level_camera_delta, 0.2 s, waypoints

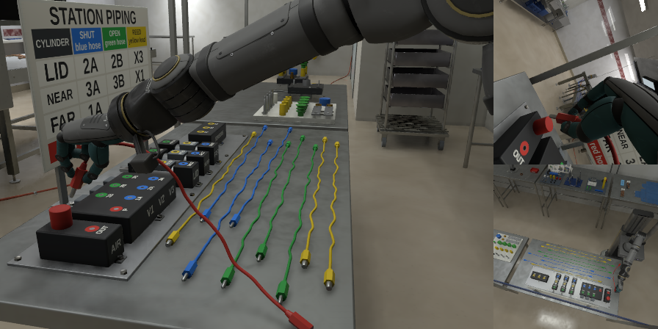R -234 203 572, -33 87 38, -93 -36 3, 4, tips 12 28 104, 13 50 105, 5 38 53. Base. Camera 357, 0 31 95, 100 0 0

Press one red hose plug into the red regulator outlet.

R499505512514485489496t502510497i501492497m500500500 B500500500
